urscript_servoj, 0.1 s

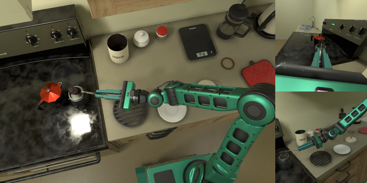R joints 33 30 61 130 -32 -17 127, 740 350 118, 35 91 -23, 93 -36 1, 10. Camera 415 236 1023, 31 -7 -95, -22 -98 0
servoj([0.5675, 0.5248, 1.0634, 2.2720, -0.5650, -0.3036, 2.2107])
rq_move(235)

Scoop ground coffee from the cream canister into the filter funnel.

servoj([0.5719, 0.4148, 1.0678, 2.2331, -0.5074, -0.2042, 2.2736])
rq_move(255)
